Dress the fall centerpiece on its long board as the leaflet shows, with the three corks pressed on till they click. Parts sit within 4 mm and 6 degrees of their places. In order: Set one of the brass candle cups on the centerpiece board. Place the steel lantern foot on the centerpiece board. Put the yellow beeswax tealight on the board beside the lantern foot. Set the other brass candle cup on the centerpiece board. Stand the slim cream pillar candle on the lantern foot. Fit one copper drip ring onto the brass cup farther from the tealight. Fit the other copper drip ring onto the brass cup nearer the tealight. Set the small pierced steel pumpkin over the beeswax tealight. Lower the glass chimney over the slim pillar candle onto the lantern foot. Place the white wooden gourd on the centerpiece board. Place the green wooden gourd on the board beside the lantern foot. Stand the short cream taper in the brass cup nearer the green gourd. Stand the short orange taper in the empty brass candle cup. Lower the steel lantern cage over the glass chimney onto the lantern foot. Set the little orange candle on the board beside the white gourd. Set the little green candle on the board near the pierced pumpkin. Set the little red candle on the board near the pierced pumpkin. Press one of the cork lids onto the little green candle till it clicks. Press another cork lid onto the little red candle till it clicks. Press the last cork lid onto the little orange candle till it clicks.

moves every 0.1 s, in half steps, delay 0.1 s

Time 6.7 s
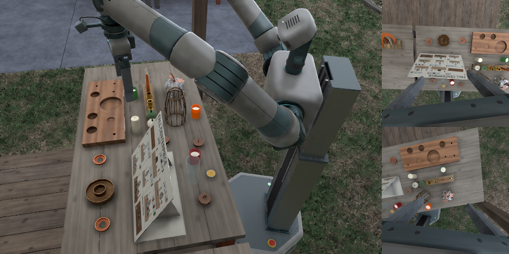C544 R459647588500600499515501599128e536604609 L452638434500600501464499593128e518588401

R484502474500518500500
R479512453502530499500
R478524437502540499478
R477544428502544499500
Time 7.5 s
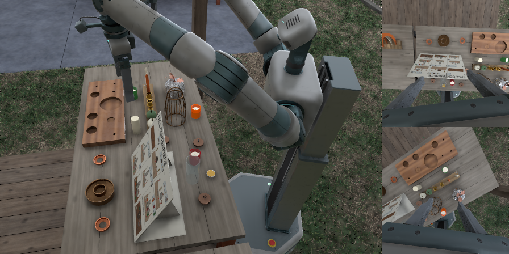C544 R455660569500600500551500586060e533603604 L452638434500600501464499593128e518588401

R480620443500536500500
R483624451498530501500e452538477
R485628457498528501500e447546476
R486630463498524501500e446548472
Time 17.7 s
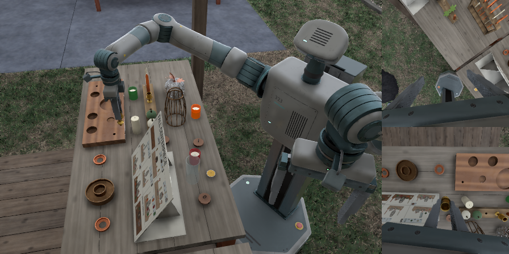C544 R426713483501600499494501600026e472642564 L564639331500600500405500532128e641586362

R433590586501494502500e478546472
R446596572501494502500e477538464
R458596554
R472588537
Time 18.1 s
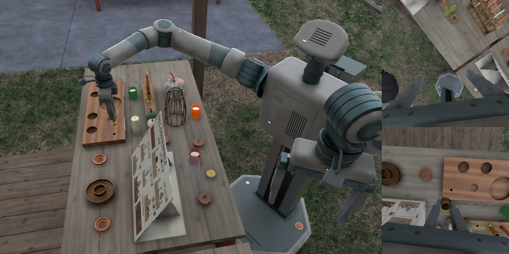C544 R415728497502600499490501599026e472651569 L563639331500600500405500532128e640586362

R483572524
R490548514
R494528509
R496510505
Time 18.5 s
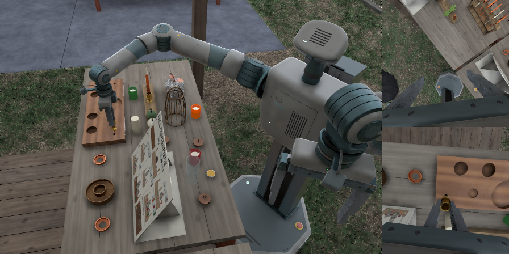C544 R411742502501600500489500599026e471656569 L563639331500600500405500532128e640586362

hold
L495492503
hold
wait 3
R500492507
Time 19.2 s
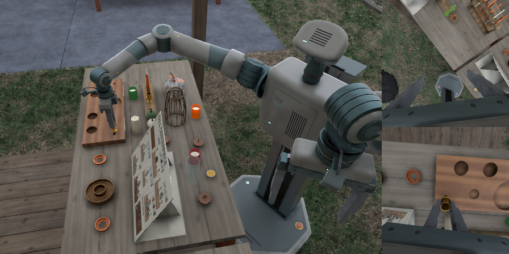C544 R411744502501600499489501599026e471657569 L563639331500600500405500532128e640586362

R501490509
R501490509
hold
hold
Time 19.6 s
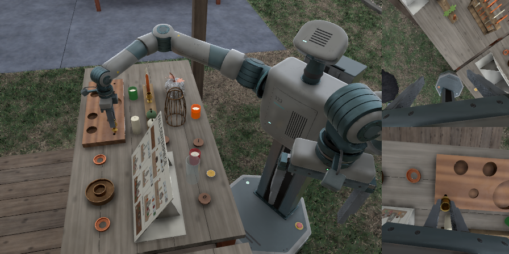C544 R412744502501600499489501599026e471657570 L563639331500600500405500532128e640586362

hold
R491498504501500502500
R487502502
R487506502
R491510504
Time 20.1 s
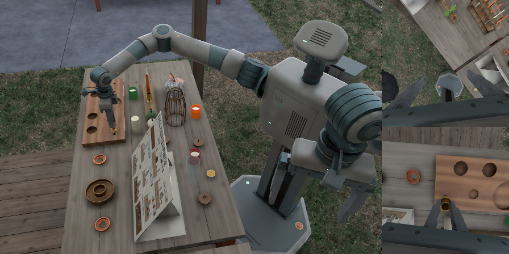C544 R411744502500600500489500599026e471657569 L563639331500600500405500532128e640586362

R493514505
R496520505
R496524505
R497524507
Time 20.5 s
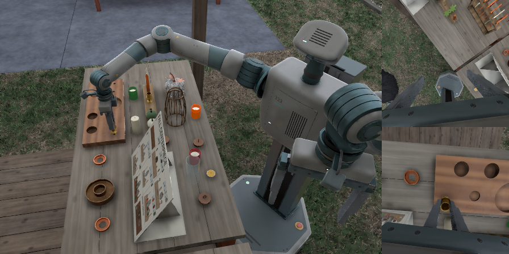C544 R410748502500600500489500599026e471657568 L563639331500600500405500532128e640586362

R496516505
hold
hold
hold
hold
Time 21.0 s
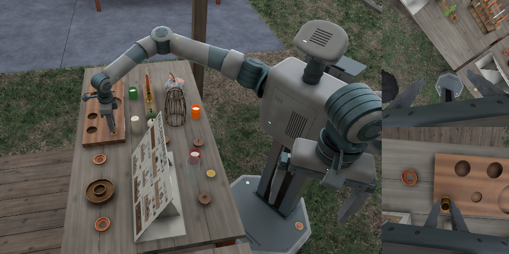C544 R410751502500600500489500599026e470659567 L563639331500600500405500532128e640586362

R497496507500500500518
hold
hold
hold
R498490504
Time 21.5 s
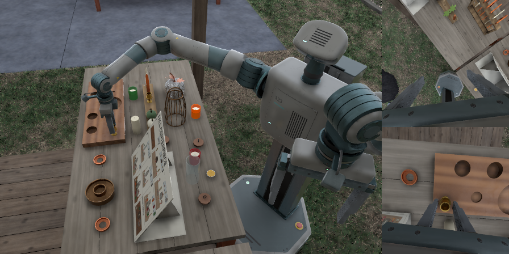C544 R410751502500600500489500599044e470659568 L563639331500600500405500532128e640586362

R498470504
R497444502
R498416490e477474443
R498402470e472466429
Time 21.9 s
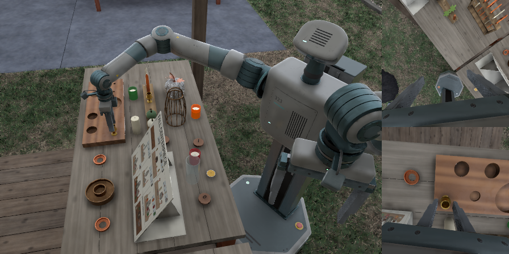C544 R410746502500600500489500599044e471658568 L563639331500600500405500532128e640586362

R498412435e462460397
R498436403500500500503
R499462381
R498478372500500500511
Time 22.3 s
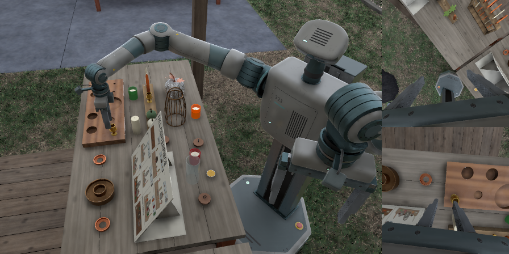C544 R411733490500600500489500599047e469651562 L564639331500600500405500532128e640586362

R500488371
R500494371500500500509
R501502370
R501508370500500500508
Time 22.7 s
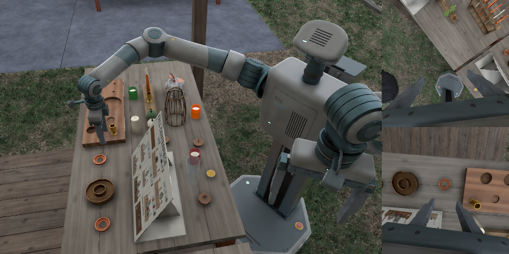C544 R411732467500600500489500599064e463648544 L563639331500600500405500532128e640586362

R501518372e484532306
R500526375e492540300
R500534378500500503500
R499544384
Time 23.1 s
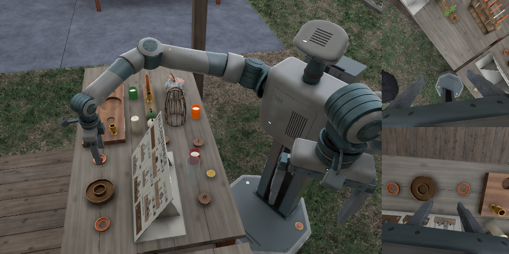C544 R411736444501600501489499599072e461648523 L563639331500600500405500532128e640586362

R499554398
R500562417
R500564444
R501560467
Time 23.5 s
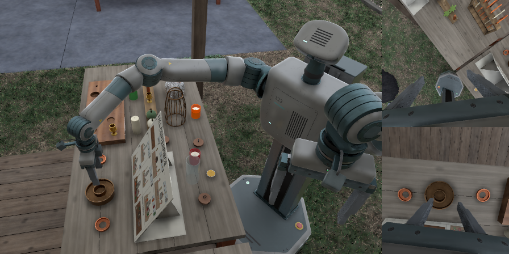C544 R411746426500600501489499599072e461654502 L563639330500600500405500532128e641585362

R501542487
R500526500
R499510506
hold
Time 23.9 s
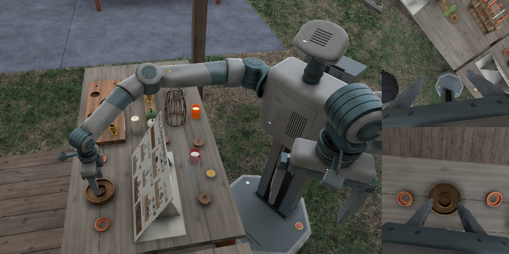C544 R411753422500600500489500599072e462659496 L563639331500600500405500532128e641585362

hold
hold
R499516506
R498534504
R500542503
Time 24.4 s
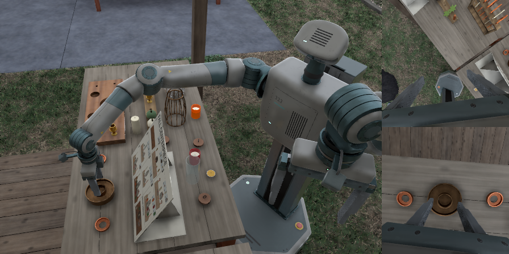C544 R411754422500600500489500599072e462660496 L563639331500600500405500532128e641585362

R501532504
R502518506
R505508507
R507502507502498499500
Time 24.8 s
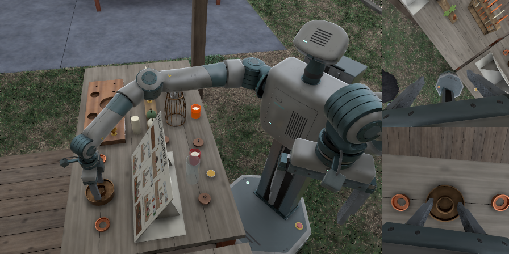C544 R410761421500600500489500599072e462664494 L563639330500600500405500532128e640585362

hold
R511500505
R512500504502496499460
R512500504500496500460
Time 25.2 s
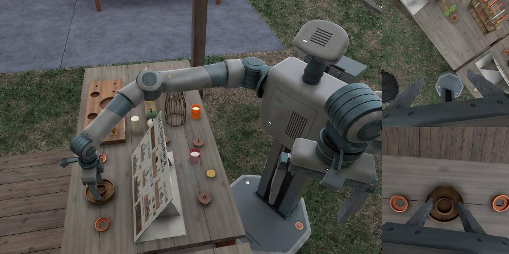C544 R410761422500600501490499599072e462665494 L563639331500600500405500532128e641585362

R512498504500498500460
hold
hold
hold
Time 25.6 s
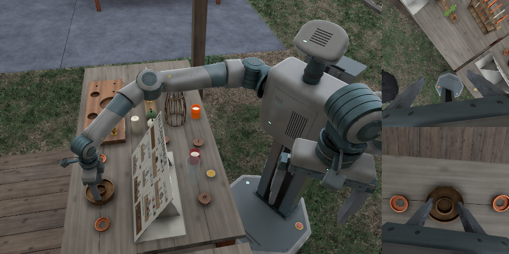C544 R410761422499600500490499599072e462665494 L563639331500600500405500532128e641585362

R511500505500496497460
R511500505500496497490
R511496505502496499490
R507476507500498500490
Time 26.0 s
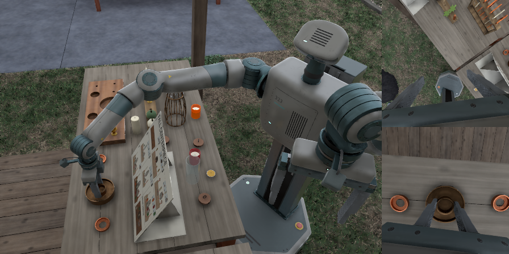C544 R410761422500600501489499599050e462665494 L563639331500600500405500532128e641585362

R505450511
R502416523500500500500
R502396538
R497394561500502500500
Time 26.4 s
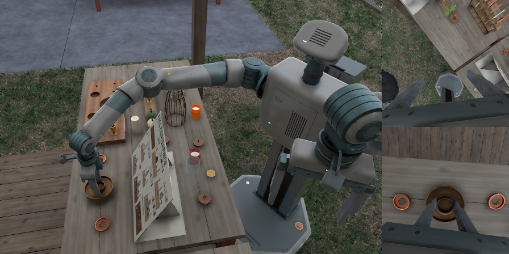C544 R410755423499600500490499599050e462661496 L563639330500600500405500532128e641585362

R489402581e501482494
R480416600499506498500
R478430608499506498500
R478444615500506497500
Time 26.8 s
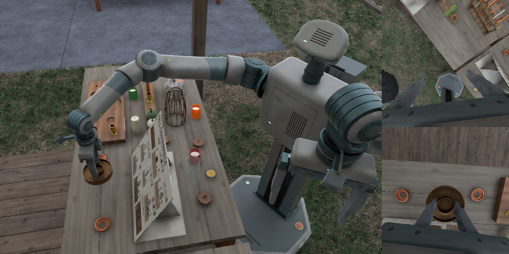C544 R409739434499600500490500600050e461651509 L563639331500600500405500532128e641585362

R480458617502506499500
R481470609502506499500
R485480594
R488486570500504500500
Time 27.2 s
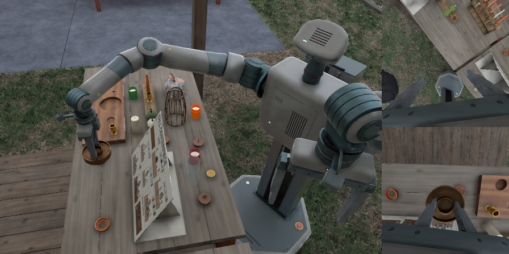C544 R405732452500600500494500600050e461648525 L563639331500600500405500532128e641585362

R490490549
R495492531
hold
hold
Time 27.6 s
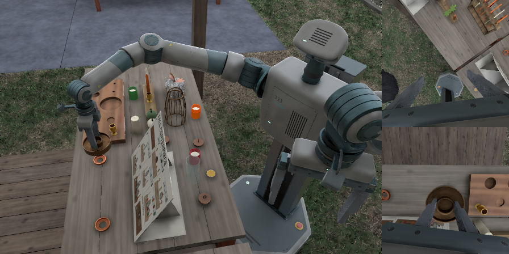C544 R404731461500600500496500600050e461648532 L563639331500600500405500532128e641585362

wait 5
R499494506
hold
hold
B498497499
B494487493
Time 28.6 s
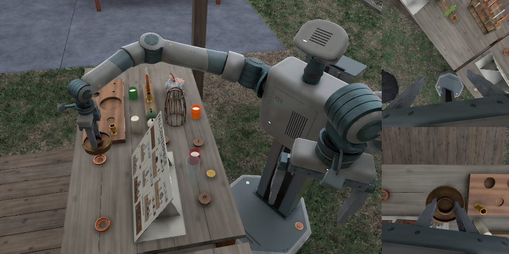C544 R404731462500600500496500600050e461648533 L563639331500600500405500532128e641585362

B487473485
B481460479
R492500520 B476452474
B474448471
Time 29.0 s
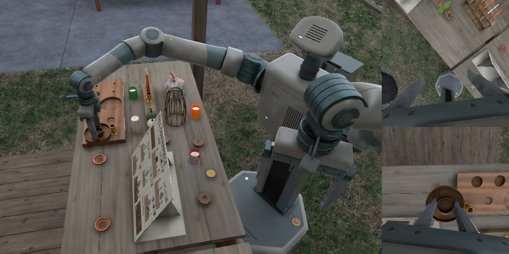C544 R401731480500600501499499600050e460648550 L555640342500600501406500535128e632585372

B475449472
B478455475
B482465480
B489477487
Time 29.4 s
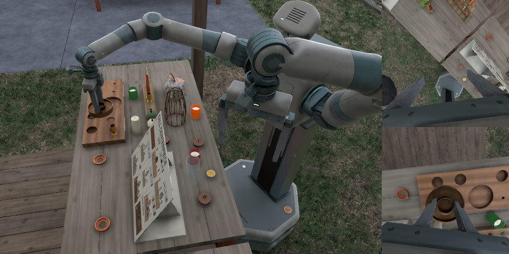C544 R394731523500600500508500600050e459648585 L537638374500600500410501543128e616586394

hold
hold
hold
hold
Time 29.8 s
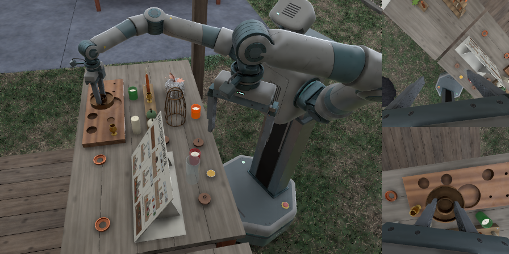C544 R393731534500600500510500600050e460649594 L532639381500600500411500545128e612586400

hold
hold
hold
hold
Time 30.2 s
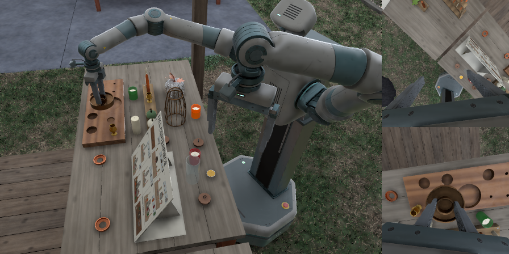C544 R393731534500600500510500600050e460649594 L532639381500600500411500545128e612586401

hold
hold
hold
hold
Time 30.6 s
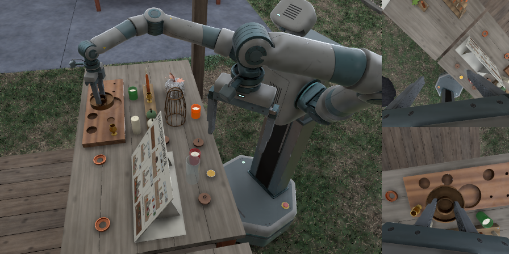C544 R393731533500600500510500600050e460649594 L532639380500600500411500545128e612586400

R503496508 L506496508
R503498522 L505498507
R504500544500502500500 L502498503500500500500
R503506574500504500500 L498494504
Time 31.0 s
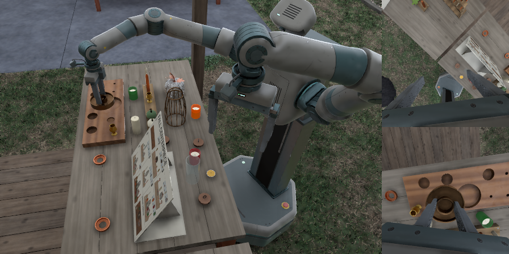C544 R394731534500600500510500600050e460649595 L533640381500600500411500545128e613586400

R503518595
R503534605499506498500
R502546601
R502558587500506500500
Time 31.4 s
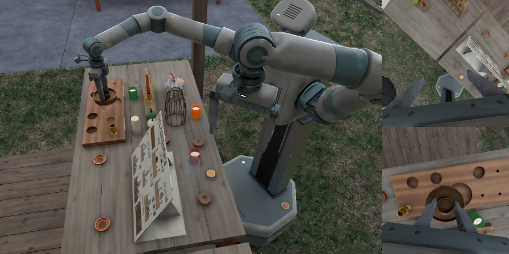C544 R394735547500600500512500599050e463652605 L533640381501600500411501545128e613586400

R501562568
R501562546
R500554527e480530461
R499538516e479518453
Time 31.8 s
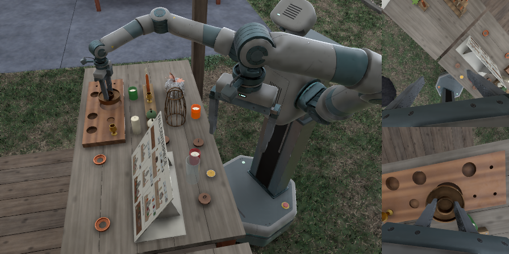C544 R395746559500600500515500599050e465657613 L533640381501600500411501545128e613586400

R499520508e479514453
R499506506
L498492504
hold
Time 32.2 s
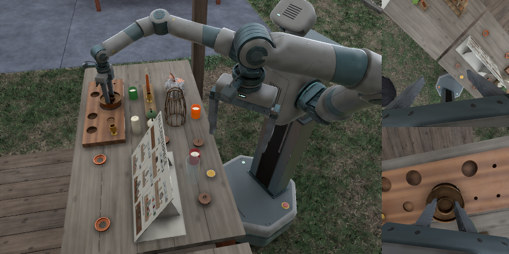C544 R395751561500600500514500599050e465659613 L533640381501600500411501545128e613586400

R499496506
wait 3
R493498505
R489502505
R489506505
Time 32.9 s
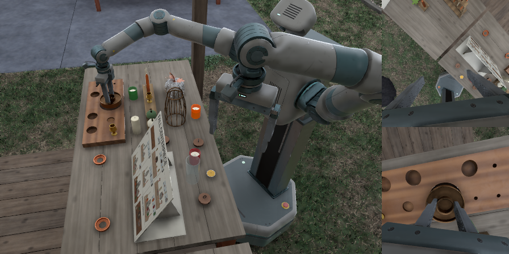C544 R395752561500600500515500599050e465659613 L533640381501600500411501545128e613586400

R492508506
R496514505
R498522504
R500528503
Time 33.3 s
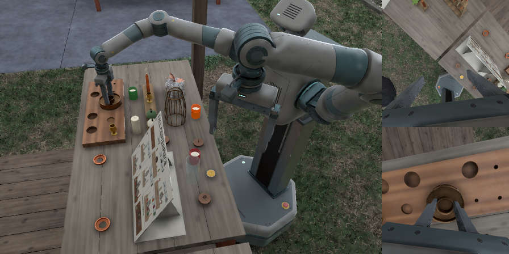C544 R394754561500600500515500599050e464660611 L533640381501600500411501545128e613586400

R500528503
R498518504
hold
hold
